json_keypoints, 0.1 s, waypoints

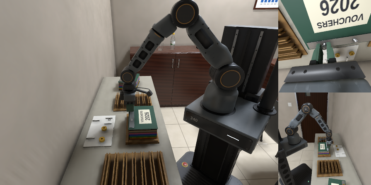R 330 -331 105, 0 0 -100, 67 75 0, 15. Base. Camera 785 213 569, -61 -64 -46, -72 69 -1
{"arm": {"points": [329.7, -331.4, 225.4, 318.0, -344.4, 105.4, 341.2, -318.4, 105.4]}, "base": [0.0, 0.0, 0.000]}

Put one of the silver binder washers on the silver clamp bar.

{"arm": {"points": [330.0, -330.5, 223.4, 323.8, -338.0, 103.3, 337.2, -322.6, 103.4]}}
